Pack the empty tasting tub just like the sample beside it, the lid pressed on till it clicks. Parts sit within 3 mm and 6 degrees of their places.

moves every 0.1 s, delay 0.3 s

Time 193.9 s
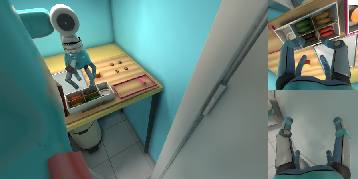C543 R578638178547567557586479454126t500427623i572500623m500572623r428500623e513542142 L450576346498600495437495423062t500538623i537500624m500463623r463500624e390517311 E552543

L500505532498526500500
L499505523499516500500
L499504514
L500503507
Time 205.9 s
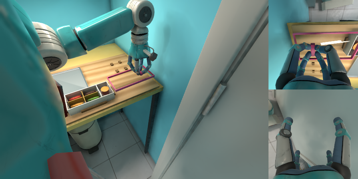C543 R578638178547567557586479454126t500427623i572500623m500572623r428500623e513542142 L502572359501600501472501404014t500512623i516500622m500485622r487500622e441533326 E552543

L454489479e442462505
L455501480e446466496
L458514482500499500500e454480483
L462523484
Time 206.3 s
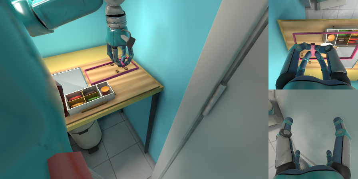C543 R578638178547567557586479454126t500427623i572500623m500572623r428500623e513542142 L484559351501600501472501404014t500512623i516500622m500485622r487500622e418521332 E552543

L472527488
L482524493
L491517497
L497509499
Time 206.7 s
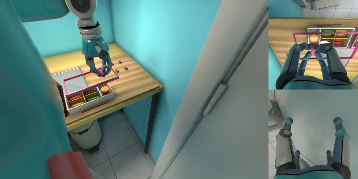C543 R578638178547567557586479454126t500427623i572500623m500572623r428500623e513542142 L466566343501600501473501404014t500512623i516500622m500485622r487500622e397512326 E552543

hold
hold
Lt500484490i479499488m499521487r518499489
hold
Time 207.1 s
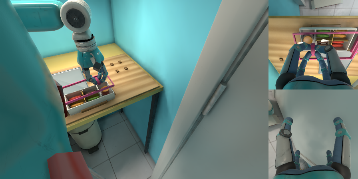C543 R578638178547567557586479454126t500427623i572500623m500572623r428500623e513542142 L463573342501600501473501404014t500512623i516500622m500485622r487500622e393512322 E552543

hold
L500504495499501501500i479499488m499521487r518499489
L500509492499502501500i479499488m499521487r518499489
L500510494i479499488m499521487r518499489
L500508498i479499488m499521487r518499489
L500506500i479499488m499521487r518499489
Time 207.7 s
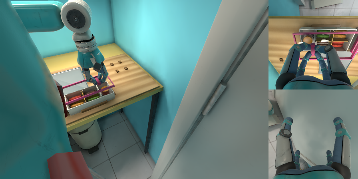C543 R578638178547567557586479454126t500427623i572500623m500572623r428500623e513542142 L463573341500600500473500404014t500512622i516500622m500485622r487500622e394513321 E552543

L500505500i479499488m499521487r518499489
L500504500i479499488m499521487r518498489
L500504500i479498488m499521487r518498489
L500502500i479498488m499521487r518498489
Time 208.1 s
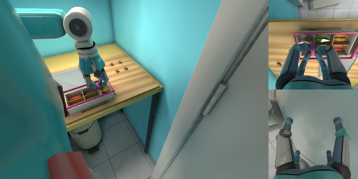C543 R578638178547567557586479454126t500427623i572500623m500572623r428500623e513542142 L463577340500600500472500404014t500512622i516500622m500485622r487500622e394514320 E552543

L500501500i479498488m499521487r518498489
Li479498489m499521488r518498490
L500499500500500501500i479498489m499521488r518498490
L499499499i479498489m498521488r518498490
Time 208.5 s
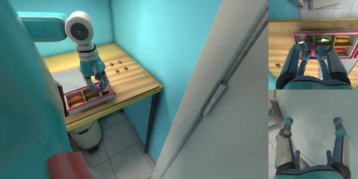C543 R578638178547567557586479454126t500427623i572500623m500572623r428500623e513542142 L463579340500600500471500404014t500512622i516500622m500485622r487500622e395515320 E552543

Li479498488m498521488r518498490
Li479498488m498521488r518498490
Li479498488m498521488r518498490
Li479498488m498521488r518498490
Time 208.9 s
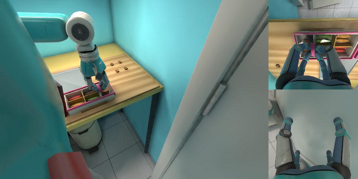C543 R578638178547567557586479454126t500427623i572500623m500572623r428500623e513542142 L463580340499600500471500404014t500512622i516500622m500485622r487500622e395515320 E552543

L499501500i479498488m498521488r518498490
L499504500i479498488m498521488r518498490
L499505499i479498488m498521488r518498490
L499505499i479498488m498521488r518498490
L499507499i479498488m498521488r518498490
L499508500i479498488m498521488r518498490
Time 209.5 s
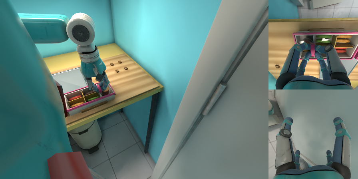C543 R578638178547567557586479454126t500427623i572500623m500572623r428500623e513542142 L463580340499600500471500404014t500512622i516500622m500485622r487500622e395516320 E552543

Lt500485492r519500488
L498507499
L498504499
L498500499
